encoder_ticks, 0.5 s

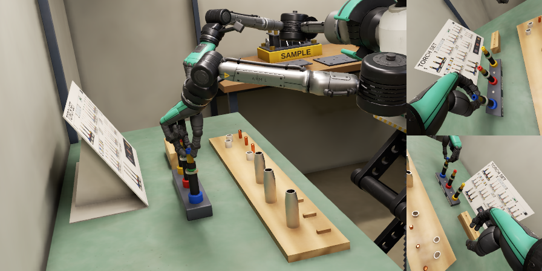R joints 87 72 -66 103 91 -68 -1, 530 -288 182, 0 0 -100, 85 52 0, 29, tips 15 25 124, 23 69 126, 6 69 125, -10 40 66, -21 39 59. L joints 92 29 -75 64 95 -65 -26, 647 93 140, 1 1 -100, -55 83 1, 6, tips 15 -36 124, 24 -57 125, 6 -58 126, -10 -42 56, -22 -41 51. Torso joints 250. Base. Camera 774 1107 519, -15 -93 -32, -97 20 -12
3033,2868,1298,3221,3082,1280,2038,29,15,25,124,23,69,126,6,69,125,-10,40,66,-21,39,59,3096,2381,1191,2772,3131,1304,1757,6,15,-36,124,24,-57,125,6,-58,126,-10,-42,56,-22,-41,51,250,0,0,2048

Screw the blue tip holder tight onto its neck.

3034,2868,1298,3222,3082,1279,2039,29,15,25,124,23,69,126,6,69,125,-10,40,66,-21,39,59,3118,2203,1261,2411,3247,1085,1261,0,15,-36,124,24,-56,125,6,-58,125,-10,-43,56,-21,-42,50,250,0,0,2048
